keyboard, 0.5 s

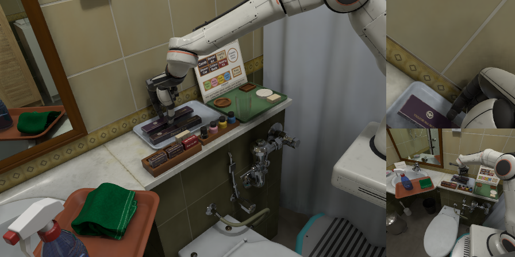R -160 535 903, -1 100 2, -61 -2 79, 19, tips 21 38 177, 21 95 178, 9 63 95, -14 59 84, -30 57 77. Base. Camera 577, -6 55 83, 99 12 0

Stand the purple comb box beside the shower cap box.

> d29 r3 s50 e2 x15
